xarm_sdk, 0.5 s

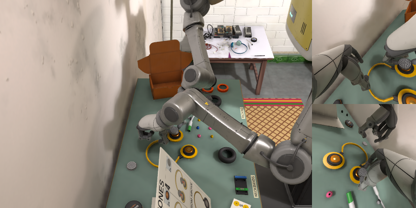R 536 103 38, 0 0 -100, 86 51 0, 17, tips 16 28 123, 17 75 124, 7 47 71, -11 46 62. L 613 200 92, 0 0 -100, -91 42 0, 29, tips 15 -19 122, 17 -82 123, 7 -47 80, -11 -44 71. Camera 528 898 887, 7 -74 -67, -100 -3 -6
right.set_servo_cartesian([536.4, 103.3, 37.7, -179.8, 0.1, 120.9])
right.set_gripper_position(142)
right.move_thumb(15.9, 27.8, 122.6)
right.move_index(17.2, 75.2, 123.8)
right.move_middle(6.7, 47.4, 70.9)
right.move_ring(-11.0, 45.8, 62.4)
left.set_servo_cartesian([612.7, 200.4, 92.1, -179.9, -0.2, -115.1])
left.set_gripper_position(237)
left.move_thumb(14.6, -19.4, 122.1)
left.move_index(16.8, -82.1, 123.0)
left.move_middle(6.7, -46.9, 80.2)
left.move_ring(-10.9, -43.7, 71.0)

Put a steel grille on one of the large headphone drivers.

right.set_servo_cartesian([534.0, 108.1, 24.8, -180.2, -0.2, 119.4])
right.set_gripper_position(146)
right.move_thumb(15.9, 26.8, 122.5)
right.move_index(17.2, 76.2, 123.8)
right.move_middle(6.7, 47.4, 71.0)
right.move_ring(-11.0, 45.8, 61.6)
left.set_servo_cartesian([613.2, 200.0, 92.3, -179.9, -0.3, -114.6])
left.set_gripper_position(229)
left.move_thumb(14.6, -20.4, 122.1)
left.move_index(16.8, -81.1, 123.0)
left.move_middle(6.7, -46.9, 80.3)
left.move_ring(-10.8, -43.7, 71.1)
